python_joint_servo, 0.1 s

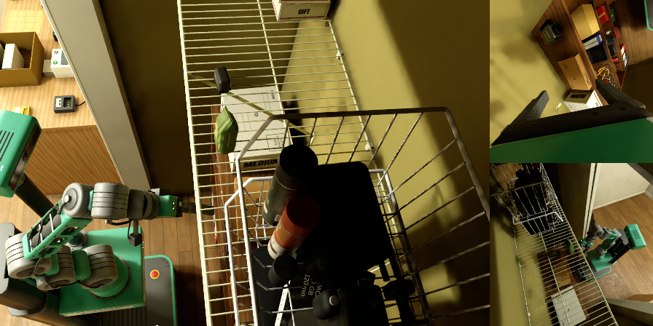R joints -12 -37 19 68 28 88 87, 384 28 1400, 65 12 -75, -75 26 -61, 110. Torso joints 465. Camera 385 -350 2413, 14 44 -89, 99 -14 8
arm.servo_j([-0.210, -0.646, 0.336, 1.195, 0.481, 1.530, 1.512])
arm.gripper.move(0.110)
torso.move(0.465)

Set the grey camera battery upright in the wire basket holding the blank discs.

arm.servo_j([-0.245, -0.627, 0.315, 1.137, 0.411, 1.541, 1.338])
